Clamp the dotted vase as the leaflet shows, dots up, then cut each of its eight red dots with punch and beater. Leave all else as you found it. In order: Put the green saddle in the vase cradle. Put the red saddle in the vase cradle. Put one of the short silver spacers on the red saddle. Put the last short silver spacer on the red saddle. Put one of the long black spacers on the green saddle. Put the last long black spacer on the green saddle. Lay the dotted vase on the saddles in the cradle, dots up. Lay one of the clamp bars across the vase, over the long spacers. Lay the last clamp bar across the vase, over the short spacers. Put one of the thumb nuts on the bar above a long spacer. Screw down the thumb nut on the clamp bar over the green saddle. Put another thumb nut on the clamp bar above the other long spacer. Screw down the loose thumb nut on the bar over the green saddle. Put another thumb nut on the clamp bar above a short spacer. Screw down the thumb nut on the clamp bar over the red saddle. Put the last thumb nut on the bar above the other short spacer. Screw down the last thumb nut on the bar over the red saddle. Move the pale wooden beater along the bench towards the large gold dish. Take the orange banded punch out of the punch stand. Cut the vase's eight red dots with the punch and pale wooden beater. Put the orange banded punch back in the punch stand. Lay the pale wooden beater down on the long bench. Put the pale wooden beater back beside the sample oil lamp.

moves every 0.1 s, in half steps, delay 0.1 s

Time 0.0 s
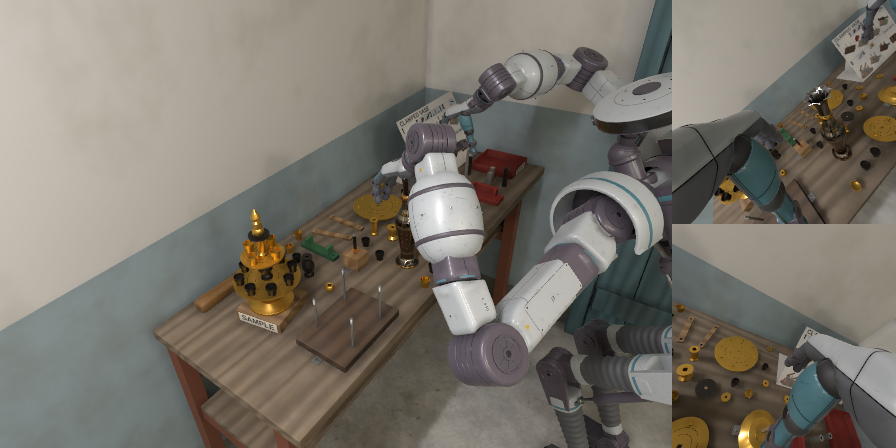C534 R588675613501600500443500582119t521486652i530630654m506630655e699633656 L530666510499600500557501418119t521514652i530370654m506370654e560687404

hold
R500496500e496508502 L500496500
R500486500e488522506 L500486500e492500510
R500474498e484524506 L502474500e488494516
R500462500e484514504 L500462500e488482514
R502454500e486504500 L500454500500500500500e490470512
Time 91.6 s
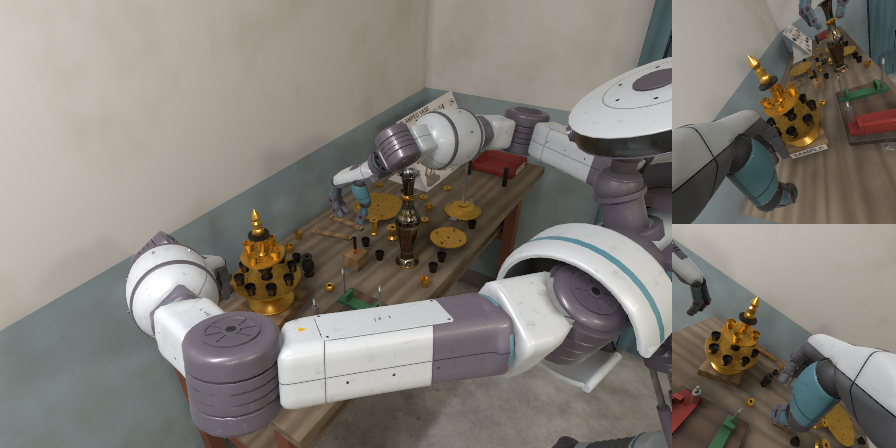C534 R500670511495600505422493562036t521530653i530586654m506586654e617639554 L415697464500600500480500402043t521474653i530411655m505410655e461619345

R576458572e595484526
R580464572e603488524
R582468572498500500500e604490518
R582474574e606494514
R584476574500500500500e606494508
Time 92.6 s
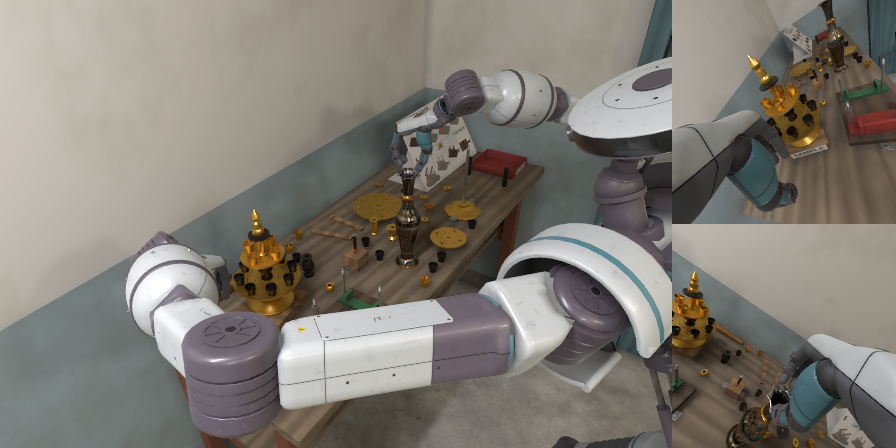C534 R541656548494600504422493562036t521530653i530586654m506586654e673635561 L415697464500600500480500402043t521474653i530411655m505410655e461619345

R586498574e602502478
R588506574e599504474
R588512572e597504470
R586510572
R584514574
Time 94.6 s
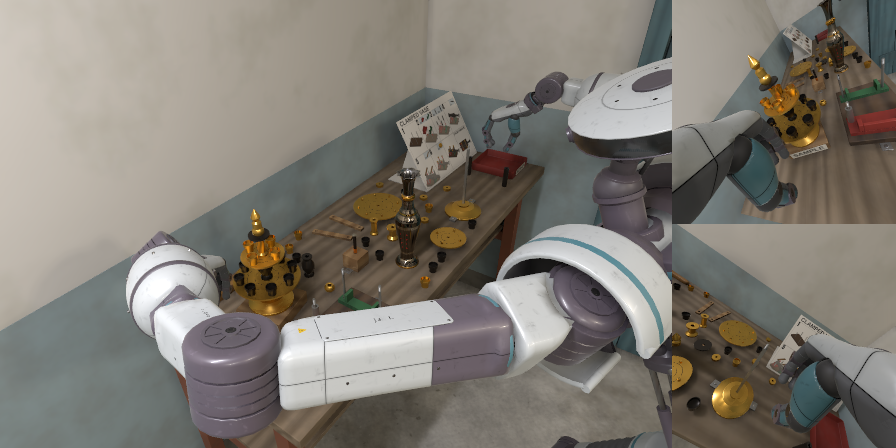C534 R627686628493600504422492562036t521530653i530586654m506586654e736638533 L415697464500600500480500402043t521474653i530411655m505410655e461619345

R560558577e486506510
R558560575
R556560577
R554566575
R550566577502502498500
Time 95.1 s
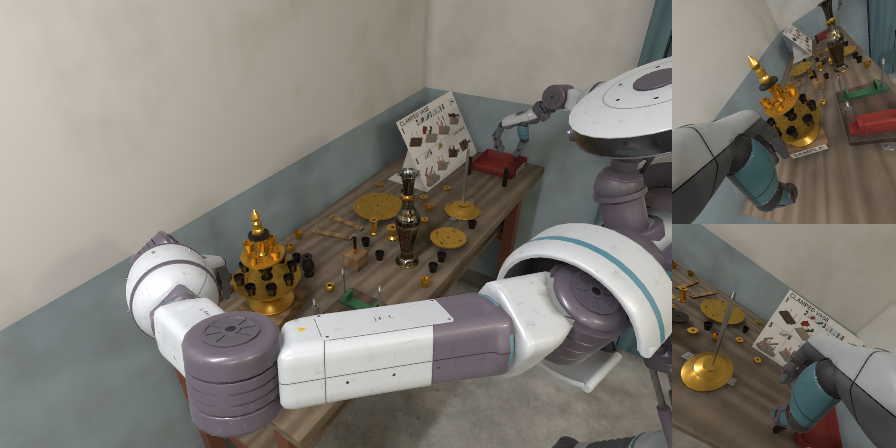C534 R643702648494600504422493562036t521530653i530586654m506586654e731641537 L415697464500600500480500402043t521474653i530411655m505410655e461618345

R542564573
R533560563
R521550542
R508538520
R502520506502502498500
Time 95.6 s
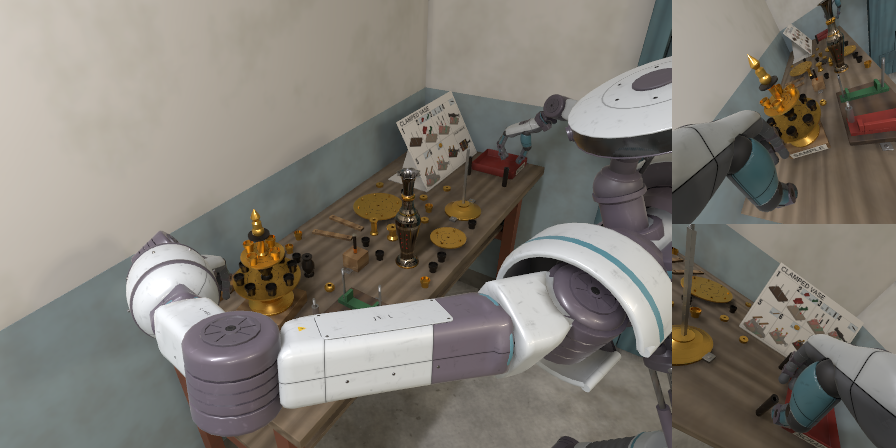C534 R652717663494600504422493563036t521530653i530586654m506586654e720649543 L415697465500600500480500402043t521474653i530411655m505410655e461618345

hold
hold
hold
R492516502
R486530504e486508506
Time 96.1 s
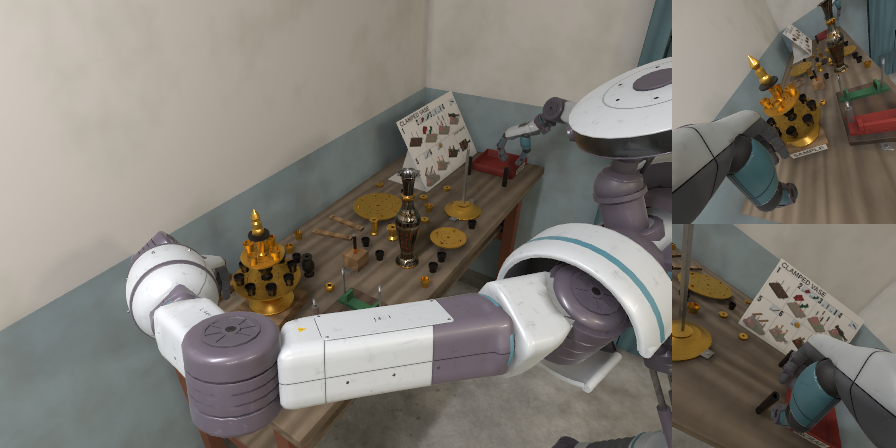C534 R652719664495600505423493563036t521530653i530586654m506586654e719651544 L415697464500600500480500402043t521474653i530411655m505410655e461618345

R486542504e482510508
R492540504
R496538500
R500526500
R502512500
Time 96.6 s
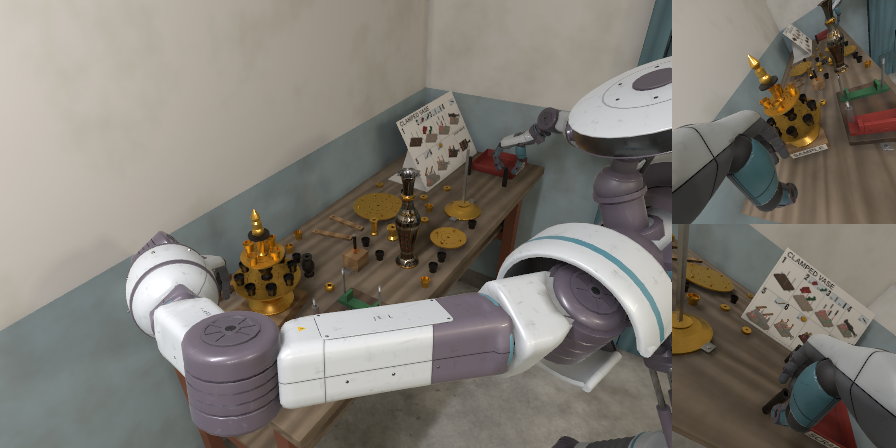C534 R649729664495600504423493563036t521530653i530586654m506586654e715654545 L415697464500600500480500402043t521474653i530411655m505410655e461618345

hold
hold
Rt500502500i500499500m500499500
Rt500505500i500496500m500496500
Rt500505500
Rt500505500i500496500m500496500
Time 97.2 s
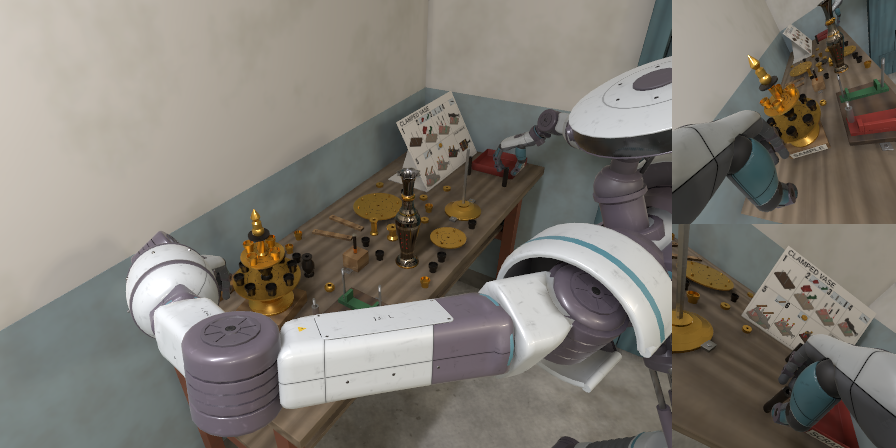C534 R649730664495600505423493563031t521533653i530584654m506584654e715654545 L415697464500600500480500402043t521474653i530411655m505410655e461618345

Rt500504500i500496500m500496500
Rt500504500i500496500m500496500
Rt500504500i500496500m500496500
Rt500504500i500496500m500496500
Rt500504500i500496500m500496500
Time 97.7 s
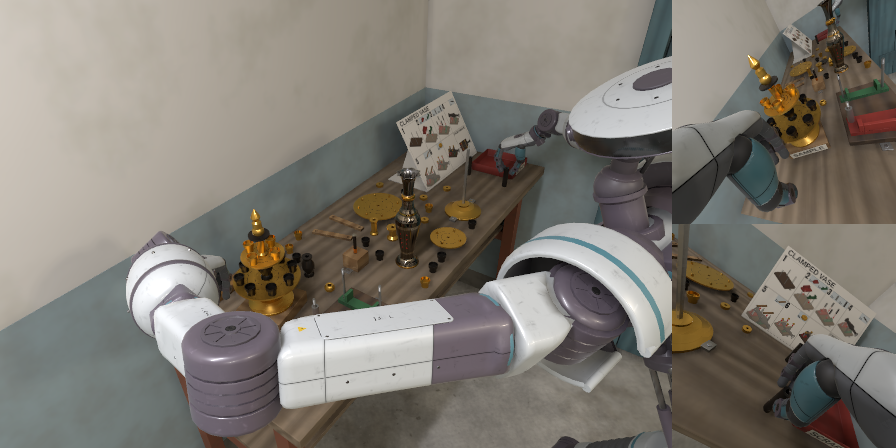C534 R650729664495600505423493563019t522539653i530578654m506578654e715654545 L415697464500600500480500402043t521474653i530411655m505410655e461618345

Rt500504500i500496500m500496500
Rt500504500i500495500m500496500
Rt499502500i500495500m500495500
Rt500503499i500499500m500500499
Rt500509497i500497498m500499499
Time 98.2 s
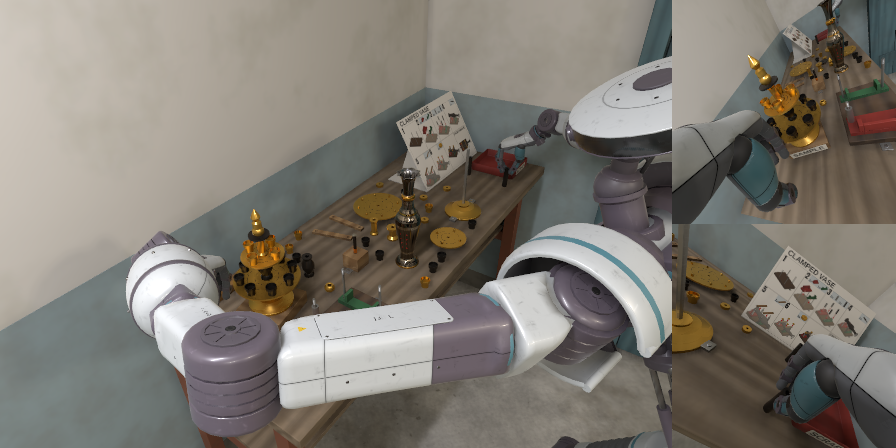C534 R649729664495600505423493563011t522542654i530573655m506573655e715654545 L415697464500600500480500402043t521474653i530411655m505410655e461618345

R500502500t501514495i500494497m500498498
Rt501514495i500492497m500496498
Rt501512496m500495498
Rt500506498i499496499
hold
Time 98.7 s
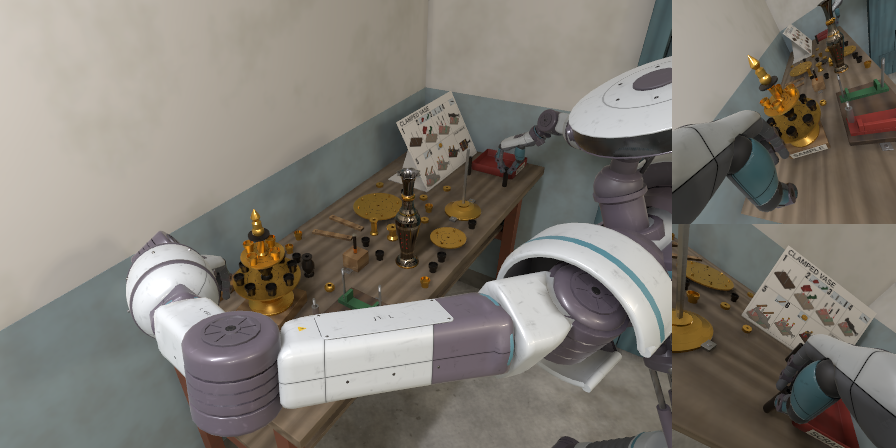C534 R650730664495600505423493563007t522546652i530572654m505575654e715654545 L415697464500600500480500402043t521474653i530411655m505410655e461618345

hold
R496482494500498500500m501496499
R490464484
R475458457t501508498
R460466429500498500500
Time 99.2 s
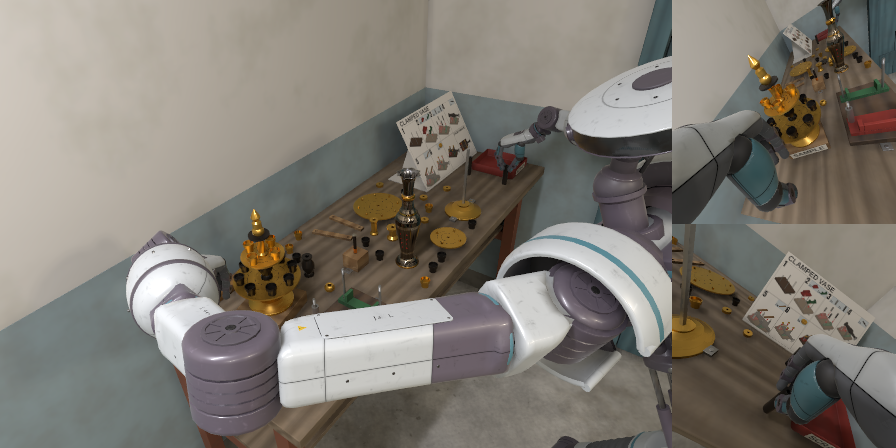C534 R648725662495600505422493563008t522545652i530572654m506575655e717653544 L415697465500600500480500402043t521474653i530411655m505410655e461618345

R448472413t501509498m500495498
R444472407500498502500t500510497i500495498
R444474403500496502500t500511496i500494498m500494497
R444474403
R442476403498496502500i500494498m501493497
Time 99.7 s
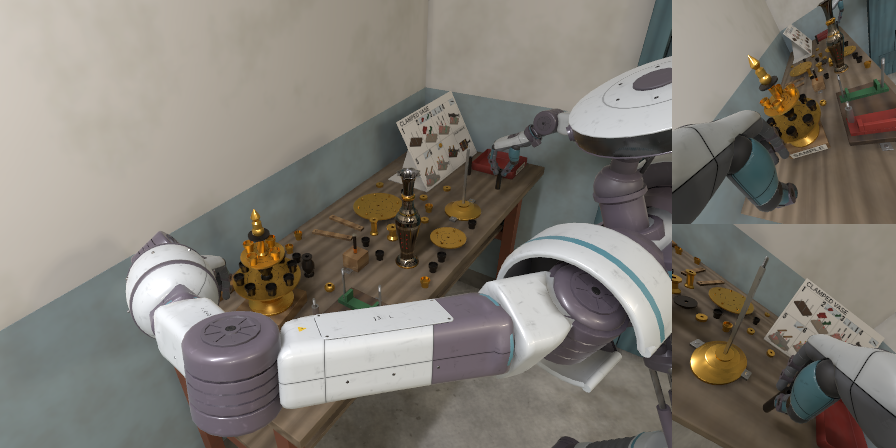C534 R634718639495600506421492561007t522546652i530572654m505574654e730646537 L415697464500600500480500402043t521474653i530411655m505410655e461618345

R442476403t500511497e524478483
R444476403498496500500e522476486
R442474405500496500500
R442478403498494500500
R440476405498494502500
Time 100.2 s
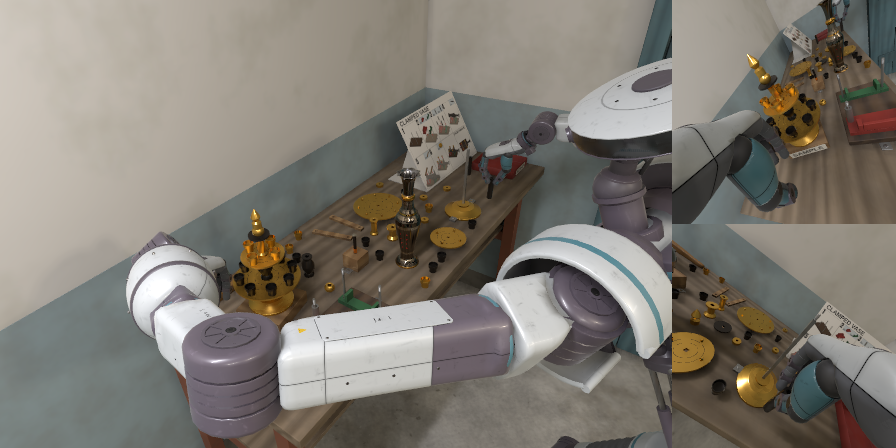C534 R619712613494600506420492559007t522545653i530571654m506574654e737640532 L415698464500600500480500402043t521474653i530411655m505410655e461619345

R442480405498494502500
R442478405500494500500
R440478405500494500500
R438478405498494500500
R438480405498492500500
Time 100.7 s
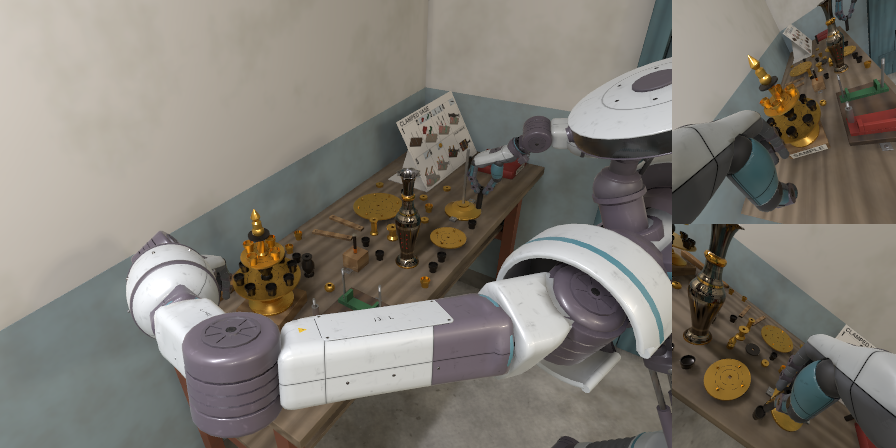C534 R604706588494600506417491555007t522545653i530571654m506574654e737640532 L415697464500600500480500402043t521474653i530411655m505410655e461619345

R438480407498492500500
R438482407498492500500
R436480407500492500500e465510527
R434480409500490500500e455510531
R432478409500490500500e447516535
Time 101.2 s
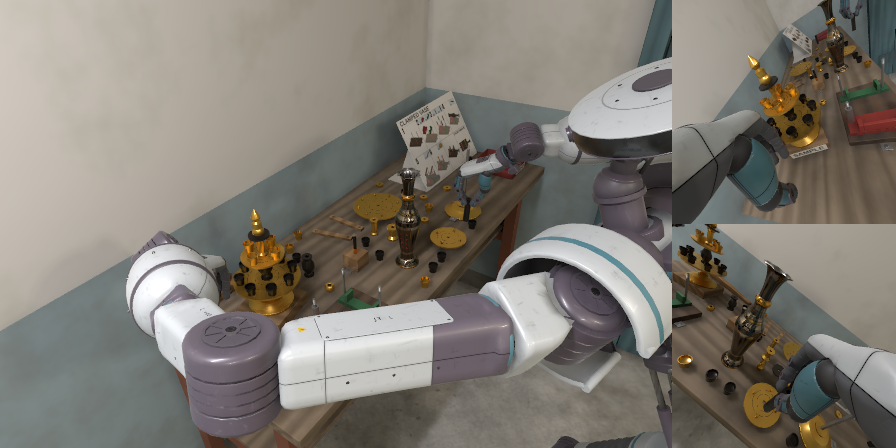C534 R587700563493600506413491549007t522545653i530571654m506574654e730643537 L415697464500600500480500402043t521474653i530411655m505410655e461619345

R432482409498490500500e437520537
R430482412498488500500
R428478414500488500500
R428482414498490500500
R426482416498490500500e407520538
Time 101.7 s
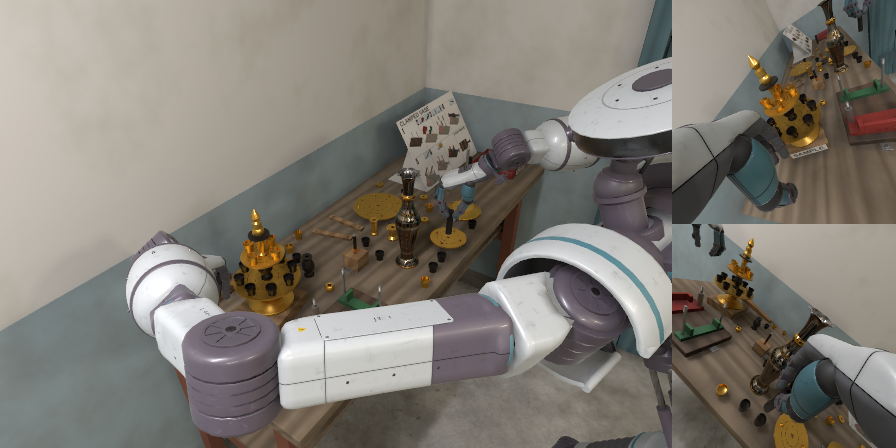C534 R569695540493600505409492540007t522545653i530571654m506574654e713649547 L415697464500600500480500402043t521474653i530411655m505410655e461619345

R424480418500488500500e399516536
R424480416500488500500e391514534
R424484416498488500500e387516529
R422480418498488500500e382514523
R420478420500488502500e378508517
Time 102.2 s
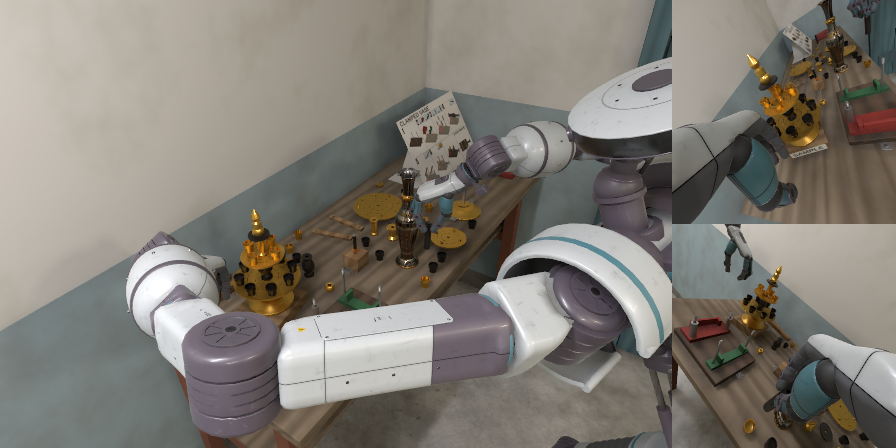C534 R549690518493600503405492531007t522545653i530571654m506574654e686654556 L415697464500600500480500402043t521474653i530411655m505410655e461619345

R420482422500488502500e376504511
R420482422500490500500
R420482422498490500500
R420484422498488500500
R424484428500490502500e388498486
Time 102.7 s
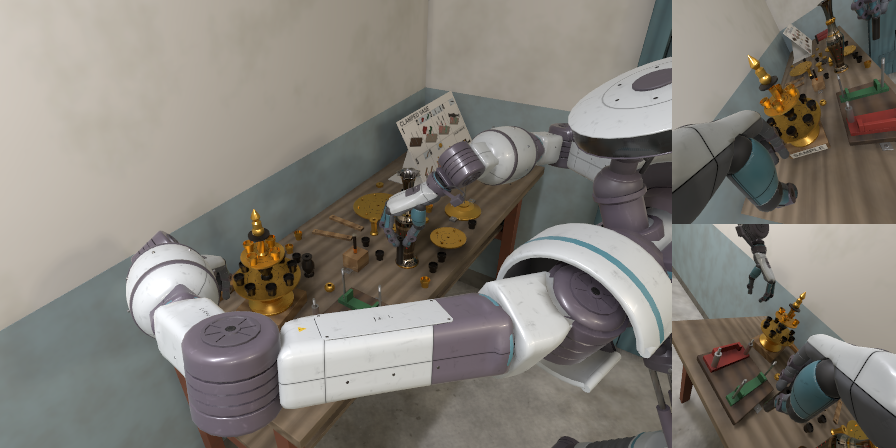C534 R528686497493600502403492521007t522545653i530571654m506574654e652655559 L415697464500600500480500402043t521474653i530411655m505410655e461618345

R433488437500492502500e402492484
R453500457500494502500
R475512477500494500500
R492512492
hold
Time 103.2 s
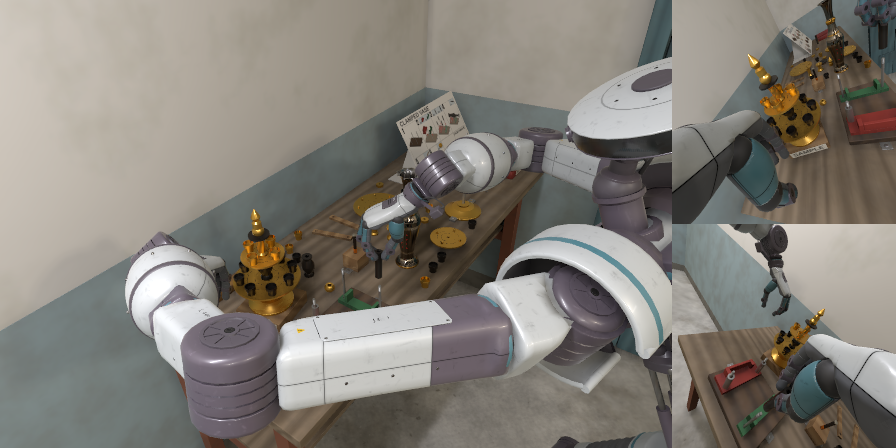C534 R515686484493600502401493515007t522545653i530571654m506574654e631656556 L414697464500600500480500402043t521474653i530411655m505410655e461619345

hold
hold
R500514498
R500526498502502496500
R502530498
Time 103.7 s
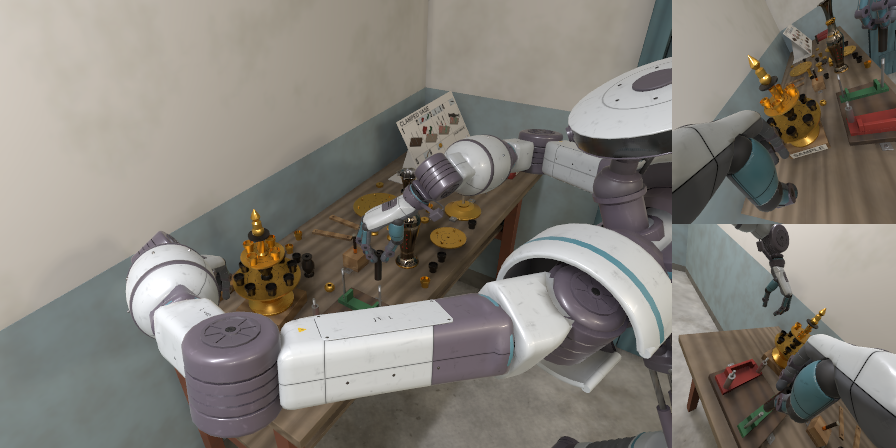C534 R515688484493600502401493515007t522545653i530571654m506574654e631657556 L415697464500600500480500402043t521474653i530411655m505410655e461619345

R500522498502500496500
R500518498i499495499m500492497
R500512500
R502512500
R500508500
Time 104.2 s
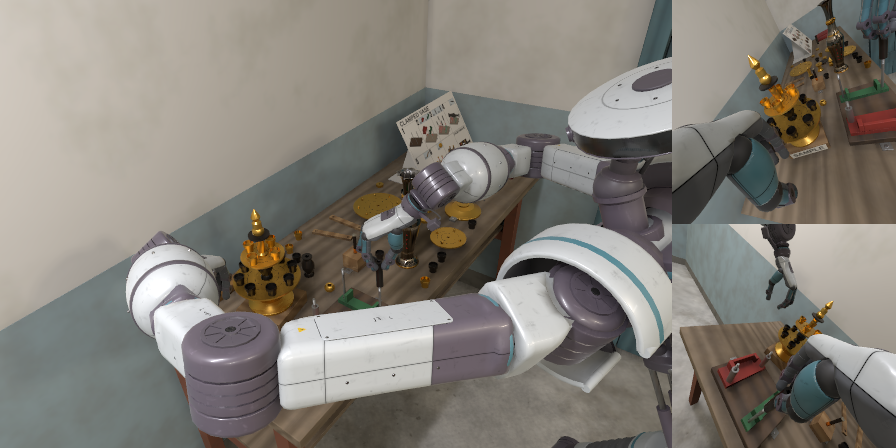C534 R515693484495600503401495515007t522545653i530571654m505574654e630659555 L415697464500600500480500402043t521474653i530411655m505410655e461619345

R500504500
hold
hold
hold
R500520500e504504500
R500542500
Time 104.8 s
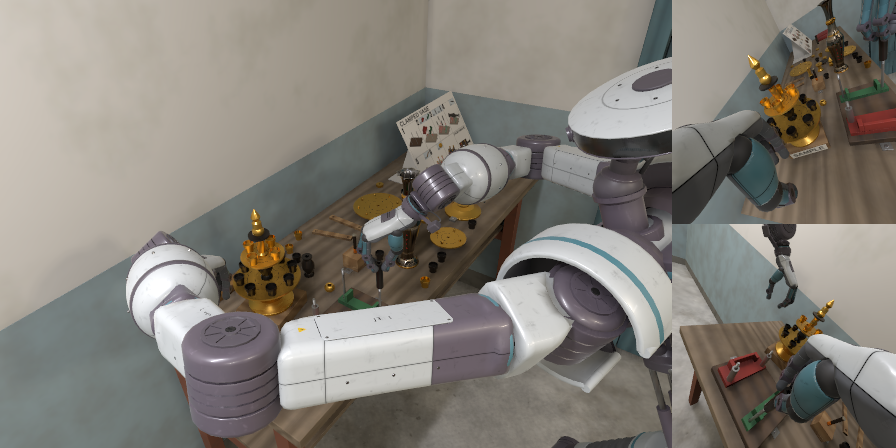C534 R515694484495600503401495515007t522545653i530571654m505574654e630660555 L415697464500600500480500402043t521474653i530411655m505410655e461619345

R502558502
R502564502502500500500t499511496
R500566500
R500566500e510534492
R500558500500500500500e512526494
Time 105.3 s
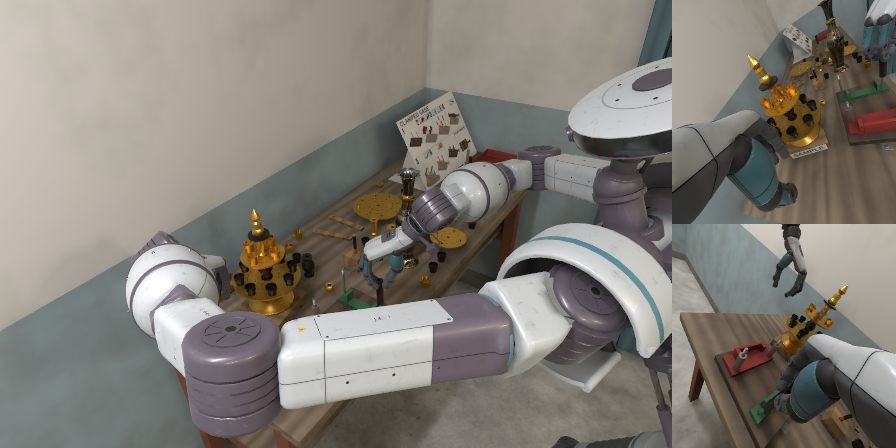C534 R515708484495600504401495515007t522545653i530571654m505574654e633668553 L415697464500600500480500402043t521474653i530411655m505410655e461619345

R502546500
R502532500
R502520500
R500508502
hold
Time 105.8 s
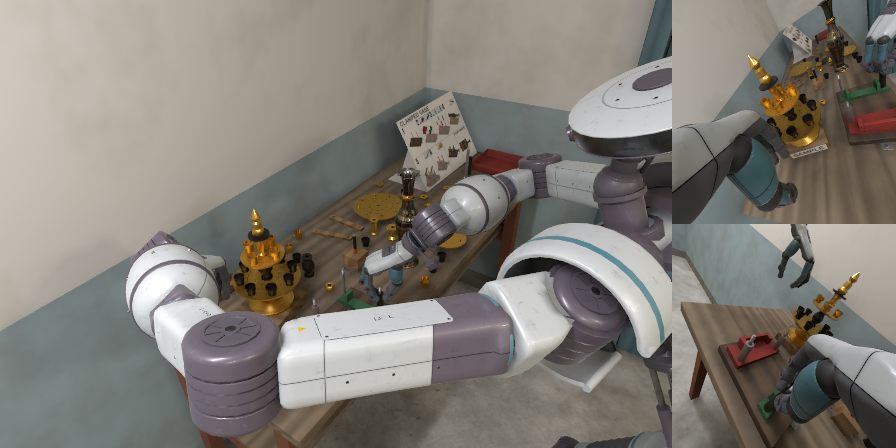C534 R515720484495600503401495515007t522545653i530571654m505573654e635674551 L415697464500600500480500402043t521474653i530411655m505410655e461618345

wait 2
Rt498508497i500496498m501494497
Rt499503499i500499499m500498499
Rt500499500i500501500m500501500
hold
Rt500499500i500501500m500501500
Rt500499500i500501500m500501500
Rt500497500i500503500m500503500
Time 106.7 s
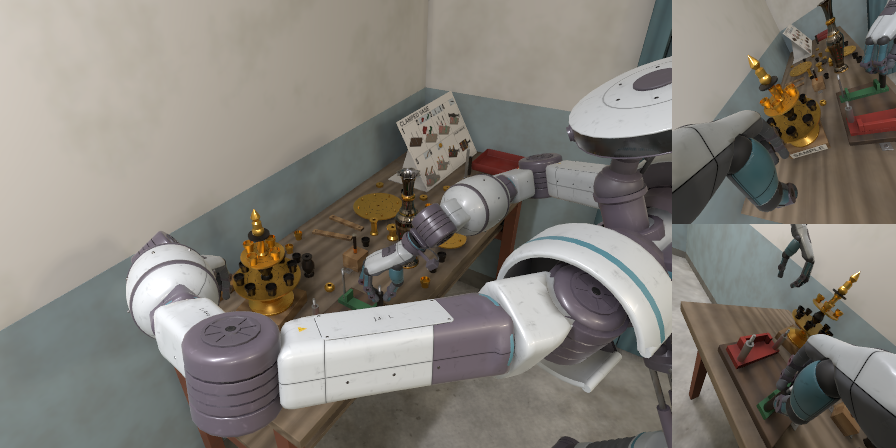C534 R515720484495600503401495515010t523544653i530573654m505575654e635674551 L415697464500600500480500402043t521474653i530411655m505410655e461618345

Rt499492500i500508500m500507500
Rt499489500i499513500m500510500
Rt499490500i500512500m501507500
Ri500506500
hold
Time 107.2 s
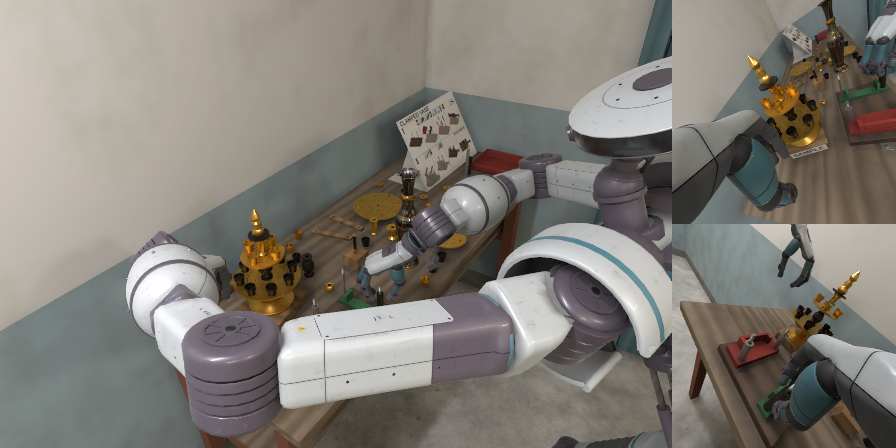C534 R515720485495600504401495515031t521533653i530585654m505584654e635674551 L415697464500600500480500402043t521474653i530411655m505410655e461618345

R500496498t500498501i500500501m500501500
R500474500
R500446502
R500418508e490450516
R502402518500502500500e494438520
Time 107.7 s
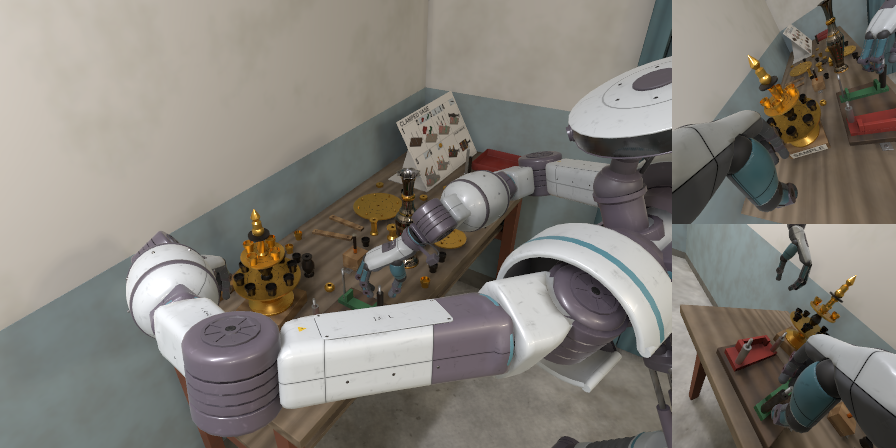C534 R515714485495600504401495515036t521530654i530587655m506586654e634672552 L415697464500600500480500402043t521474653i530411655m505410655e461618345

R507396534e508434520
R509398548498504500500e520436520
R513404560e532438519
R515412568
R518414576500504500500
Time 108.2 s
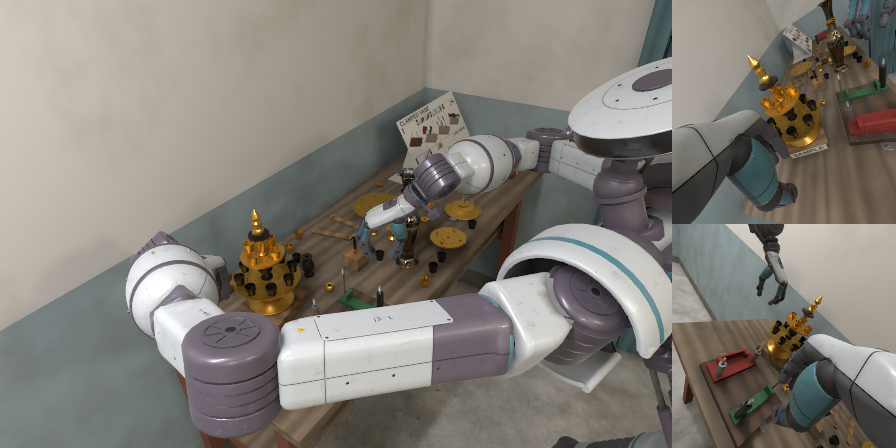C534 R517689494495600503402495517036t521530654i530587655m506586654e638655557 L415697464500600500480500402043t521474653i530411655m505410655e461619345

R520422580
R522428584500504500500
R526436589500504498500
R530442593500506498500e556464507
R532450597500506500500e560468505
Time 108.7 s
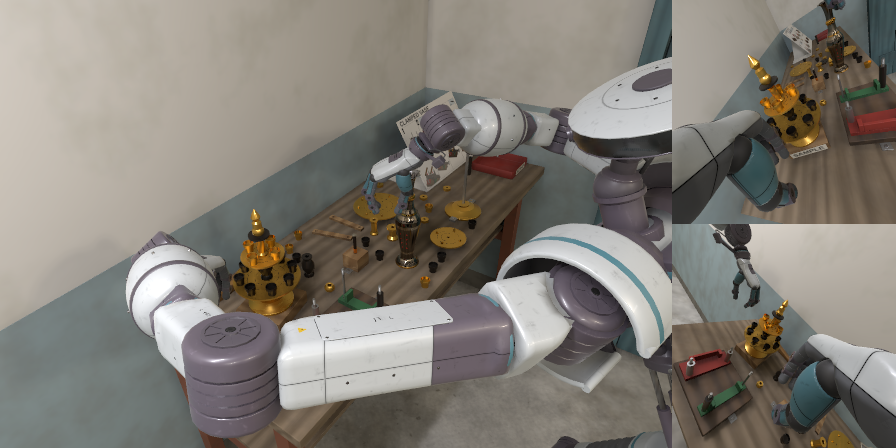C534 R523668516496600503402495520036t521530654i530587655m506586654e651644561 L415697464500600500480500402043t521474653i530411655m505410655e461619345

R534456599500506500500e560478503
R538464601500508500500e560486501
R540470601500510500500e558488499
R542476603500510500500e556492497
R544484603500510500500e554494495
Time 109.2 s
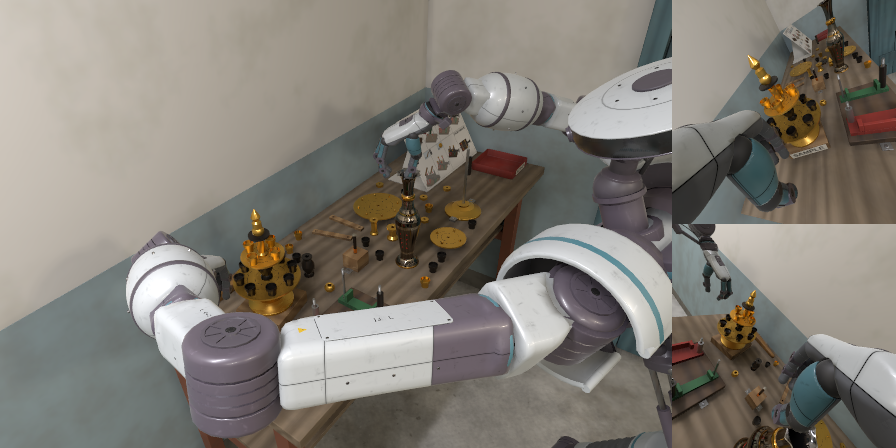C534 R532657542496600503404495527036t521530654i530587655m506586654e667639561 L415697464500600500480500402043t521474653i530411655m505410655e461619345

R546492603500510500500e554498493
R548500601500510500500e552500493
R550506601500512500500e548502493
R552514601500514500500e548506491
R552514599502514500500e544504491
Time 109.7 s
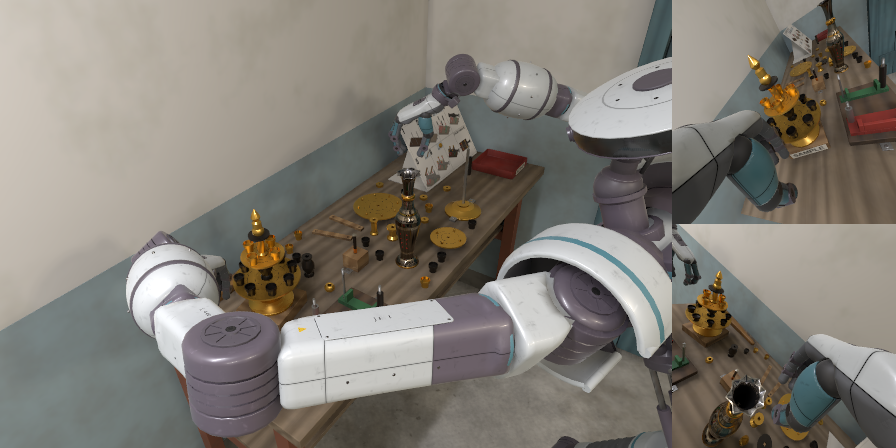C534 R545656569496600502407496535036t521530654i530587655m506586654e681638559 L415698464500600500480500402043t521474653i530411655m505410655e461619345

R554520597502514500500e544506489
R556530595500514500500e540510489
R554526595502514500500e538506489
R556536593502514500500e532508491
R556536591502516500500e534510489
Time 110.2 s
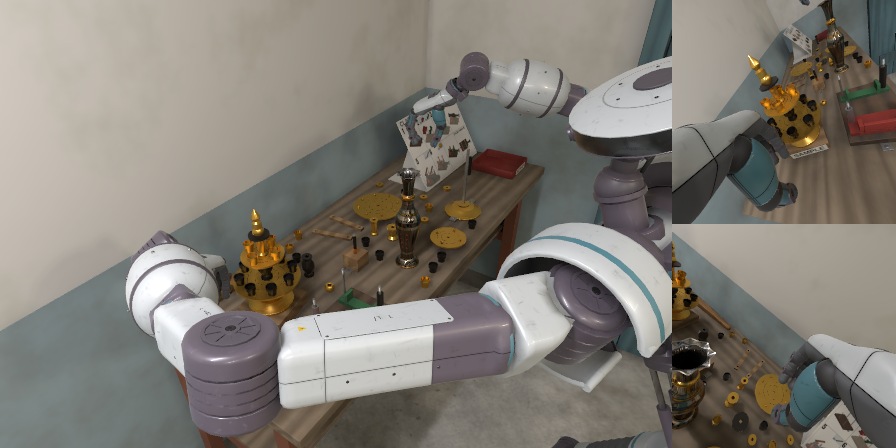C534 R559662595496600503412496547036t521530654i530587655m506586654e692640557 L415697464500600500480500402043t521474653i530411655m505410655e461618345

R556536591502516500500e526508491
R556540589500516500500
R558546587500516500500
R556544587502516502500
R556546585502518500500
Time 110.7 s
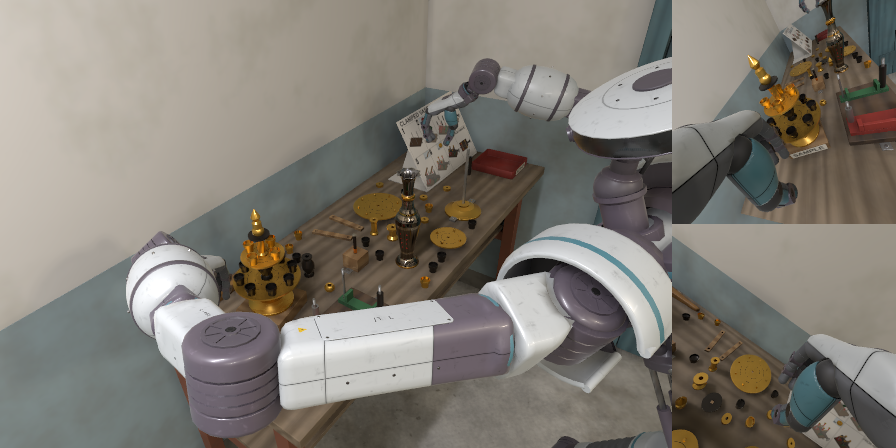C534 R574672619497600503419496559036t521530654i530587655m506586654e698643554 L415697464500600500480500402043t521474653i530411655m505410655e461619345

R558548585502518500500e512504496
R558548585502518500500
R558548585502518500500
R556552583502518500500
R556552583502518500500
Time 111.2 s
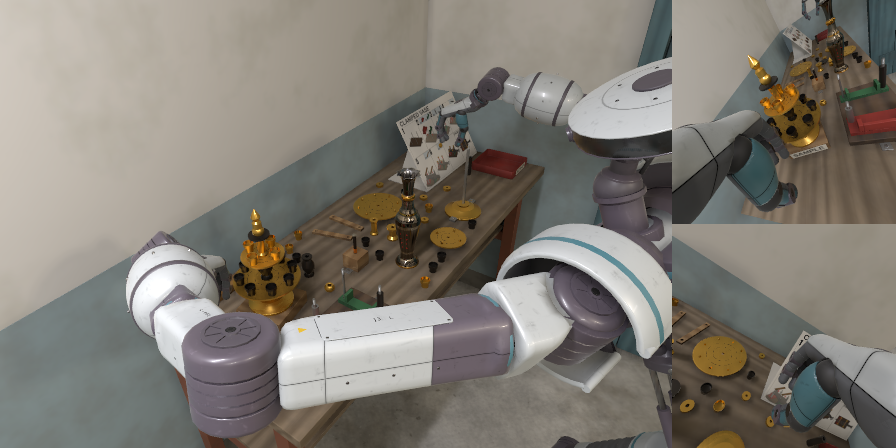C534 R589684642497600504430495571036t521530654i530587655m506586654e700646553 L415697464500600500480500402043t521474653i530411655m505410655e461619345

R556552583502518500500
R556552581502518500500e486512502
R556552581504520502500e480512506
R556552583504520500500e474512507
R556552583502520500500
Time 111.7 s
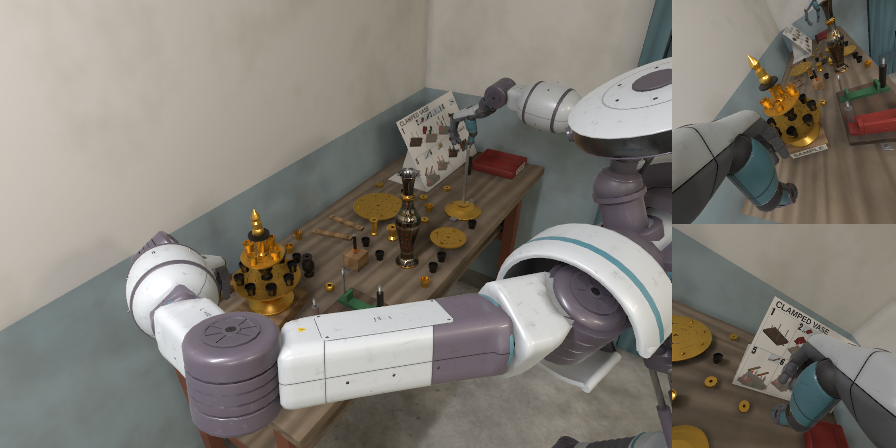C534 R604698664496600504443494582036t521530654i530587655m506586654e697650554 L415697464500600500480500402043t521474653i530411655m505410655e461619345

R552552583502520500500
R552552581502520500500
R548550577504520500500
R544546569504518500500
R529538547502514500500
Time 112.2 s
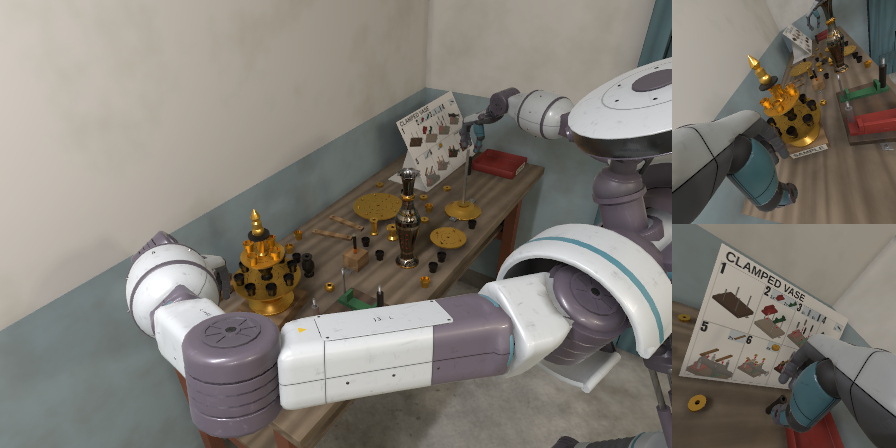C534 R619712685497600505458494591036t521530654i530587655m506586654e683654557 L415697464500600500480500402043t521474653i530411655m505410655e461619345

R513532526502508498500
R502518510504504498500
hold
hold
R498498500500500500500
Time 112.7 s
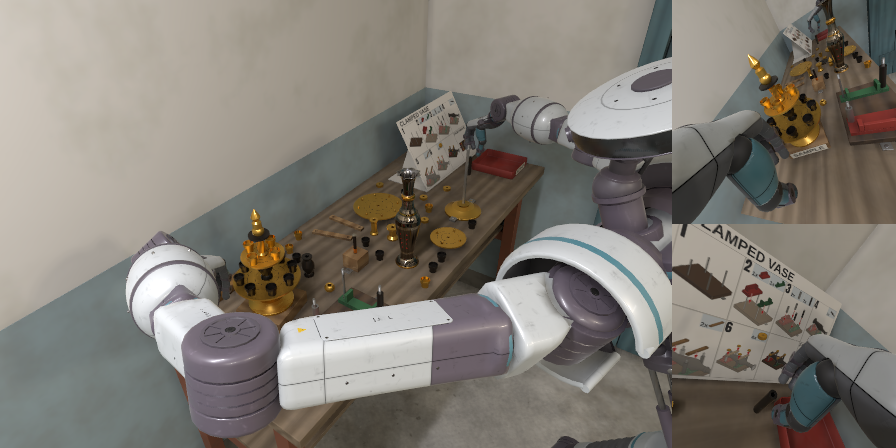C534 R623719692497600507465493593036t521530654i530587655m506586654e674656558 L415697464500600500480500402043t521474653i530411655m505410655e461619345

hold
hold
hold
hold
R490512502
